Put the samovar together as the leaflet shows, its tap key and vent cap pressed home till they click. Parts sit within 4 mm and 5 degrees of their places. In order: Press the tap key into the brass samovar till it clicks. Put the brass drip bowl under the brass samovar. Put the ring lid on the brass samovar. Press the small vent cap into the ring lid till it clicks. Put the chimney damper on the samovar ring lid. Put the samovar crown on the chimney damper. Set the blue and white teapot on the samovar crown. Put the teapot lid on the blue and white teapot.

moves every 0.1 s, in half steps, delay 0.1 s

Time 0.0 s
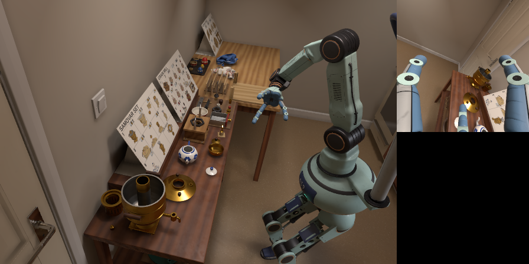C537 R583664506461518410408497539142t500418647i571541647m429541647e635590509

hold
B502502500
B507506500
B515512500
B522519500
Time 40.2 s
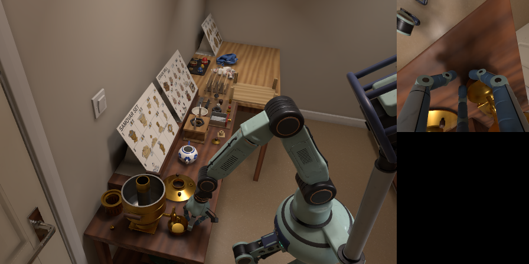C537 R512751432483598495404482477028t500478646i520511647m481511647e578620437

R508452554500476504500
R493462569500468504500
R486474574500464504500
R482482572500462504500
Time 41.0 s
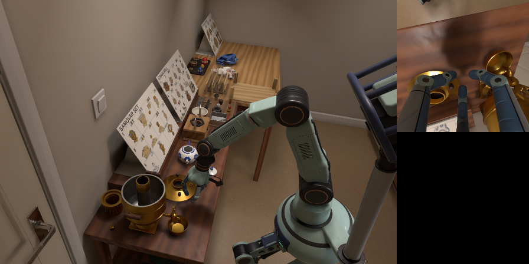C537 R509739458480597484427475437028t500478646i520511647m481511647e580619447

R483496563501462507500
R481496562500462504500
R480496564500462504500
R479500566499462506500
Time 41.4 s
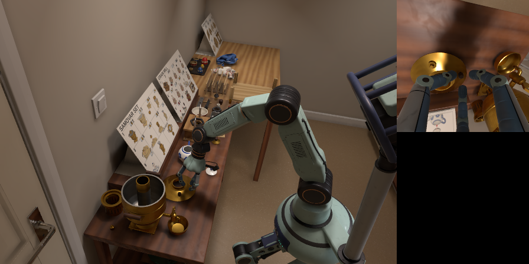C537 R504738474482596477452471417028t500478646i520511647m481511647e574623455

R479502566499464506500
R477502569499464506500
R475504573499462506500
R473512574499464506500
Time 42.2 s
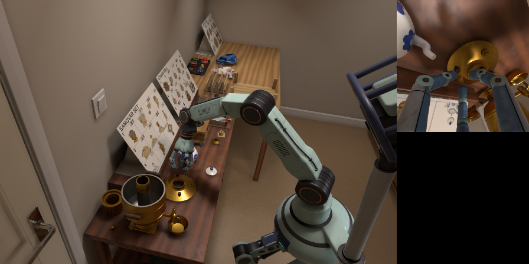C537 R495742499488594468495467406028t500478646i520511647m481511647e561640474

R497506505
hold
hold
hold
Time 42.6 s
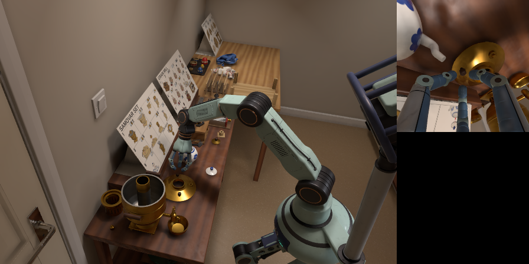C537 R494743500487594468496467406028t500478646i520511647m481511647e561641474

R497514496
R496526491498502499500
R497530489
R496528491
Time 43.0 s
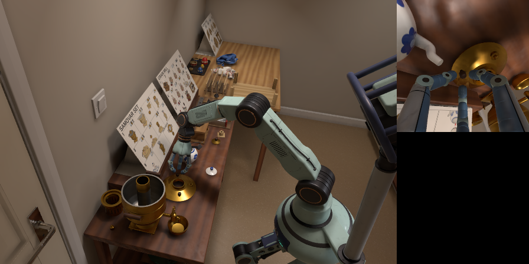C537 R493748499488594467495467406028t500478646i520511647m481511647e559643474

R495526493
R497520494
R499510497
Ri500501500
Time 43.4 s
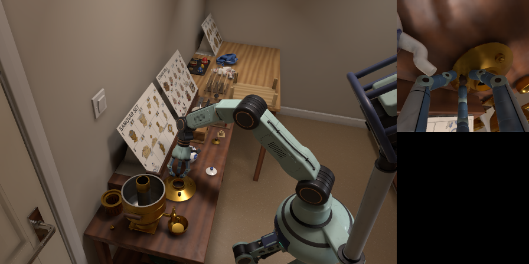C537 R493752498488594467495467406028t500478646i519510646m481511647e558644475

Rt500501500i500501500m501500499
Rt500505498i494497497m508496496
Rt500512495i485492493m516491492
Rt500518491i478487487m523487486
R500500500i481489489m519489488
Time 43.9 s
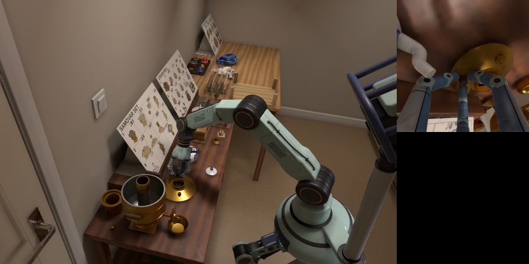C537 R493752498488594467495467406012t500485644i512507643m488506643e557645475

Rt500507497i489494494m511494494
Rt500505498i491496496m509496496
Rt500511494i484491490m516492490
Rt500514492i481490487m520490487
Rt500515491i479489485m521489485
Rt500515491i479488484m522489484
Rt500516491i478488484
Rm523488483
Ri477487483
Rt500517490i476487482m524488481
Rm525487481
Rt500518490i475486481
Rt500518489i475486480m526487480
Rt500519489i474485479m526487479
R500496500t500519488i473485478m527486478
R502480501t500520488m528486477
R504458502
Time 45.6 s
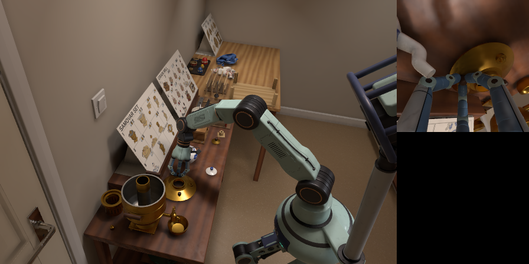C537 R493751498488594468495467406009t500487643i511506643m490506643e558644474

R512434504500502500500
R520416506498506499500t500519488i472485476
R527404496498508499500
R532400483496508498500
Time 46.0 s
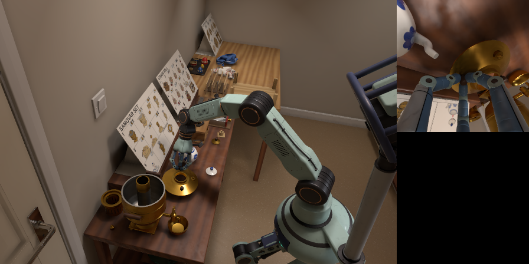C537 R497734498486594468491467406009t500487643i512506643m490506643e565634470

R530396468496510498500
R526400459496510498500
R516404448494510499500
R507408438494512499500
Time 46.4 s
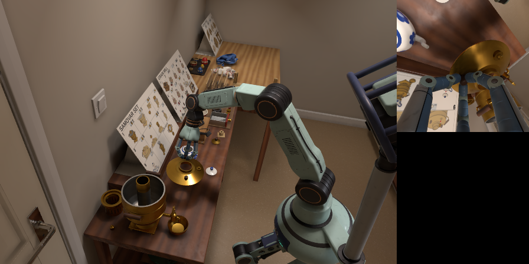C537 R502715491485594468484466407009t500487643i512506643m490507643e577623461

R498410431495512497500
R484414428495512497500
R468422427494512499500
R455432427494510499500t500518489i471485475
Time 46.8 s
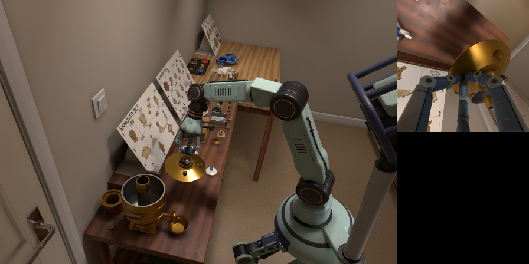C537 R500696476483593467475464410009t500487643i512506643m490507643e583618452

R441440428494510499500
R428448431496510500500
R420462438496510500500
R412474445496510500500
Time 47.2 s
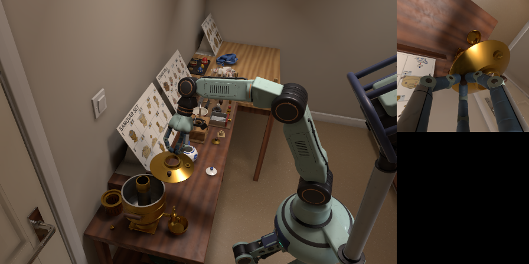C537 R484683459481592467467462413009t500487643i512506643m490506643e577621450

R414492453495508502500
R425510463496506503500
R449530478
R469544490
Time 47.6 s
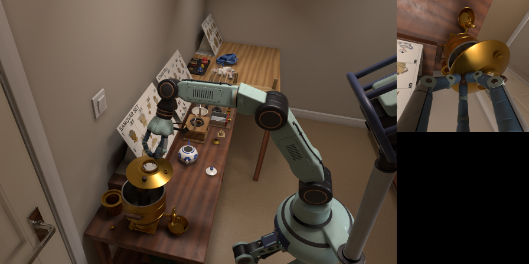C537 R469683451480592467463462415009t500487643i512506643m490506643e565629451

R488546498497500501500t500518490i470486475m527484477
R497540501
R500522500
R502506501
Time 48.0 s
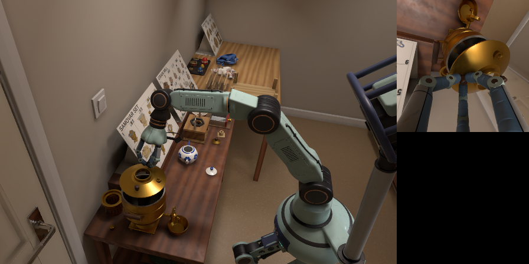C537 R467693451480592466463461416009t500487643i511506643m490506643e563631451

hold
hold
hold
R500504500501504498500
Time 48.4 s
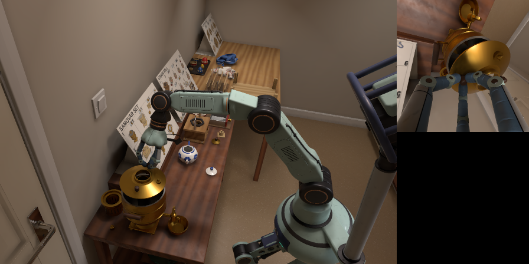C537 R467693451479592466463461416009t500487643i511506643m490506643e564631451

R500512500500506496500
R500522500499504497500
R500526500
R503526499
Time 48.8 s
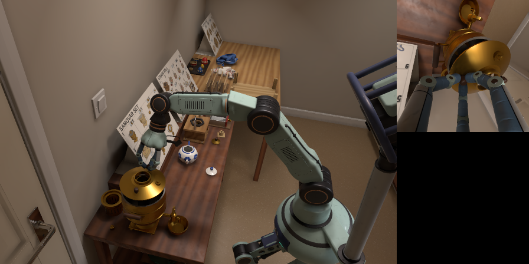C537 R467697451480592467460462417009t500487643i511506643m490506643e563631451

R502524501
R502520501
R500516500
R500516500
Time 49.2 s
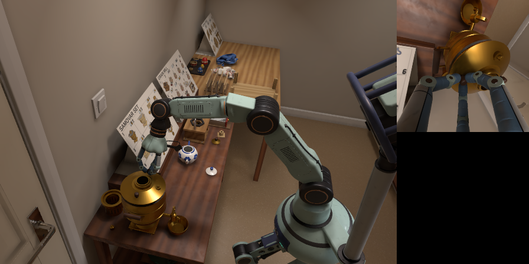C537 R467702451480592467460462417009t500487643i511506643m490506643e562632451

R500516500
Rt501517490i470486474m527485477
hold
hold
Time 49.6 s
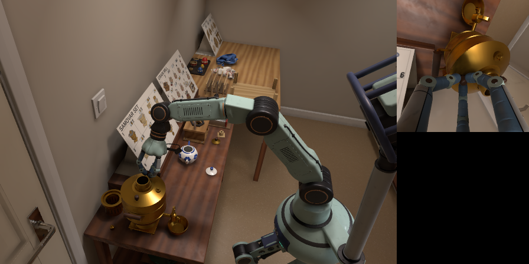C537 R467704451480592467460462417009t500487643i511506643m490506643e562632451

R500500500500500500500t500509496i483492489m515492490
R500498500t500500501i499500500m501500500
Rt500498500i502501500m498501500
Rt500496500i503502500m497502500
